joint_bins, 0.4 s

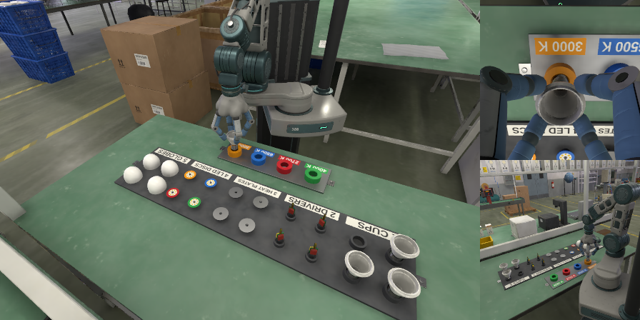R joints 96 -70 -13 148 0 46 -40, 226 -257 89, 0 0 -100, 97 23 0, 50, tips 0 -34 157, 35 0 157, 0 35 157, -35 0 157. Torso joints 538. Base. Camera 926 -265 575, -75 3 -66, 7 100 -3

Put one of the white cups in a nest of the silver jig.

133 122 137 129 128 118 130 55 128 128 128 128 128 128 128 128 128 128 128 128 128 128 128 128
